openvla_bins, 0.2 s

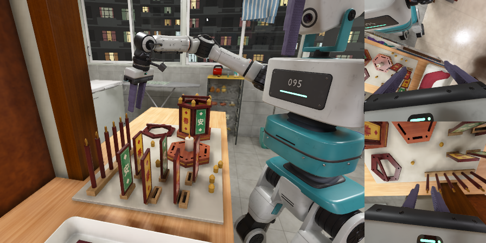R -199 -61 776, -25 86 44, -40 32 -86, 40. L 230 -120 300, -1 94 34, 30 33 -90, 128. Base. Camera 442, 1 -94 -34

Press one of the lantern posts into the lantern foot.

107 125 128 131 129 137 80 128 128 128 128 128 128 255 128 128 128
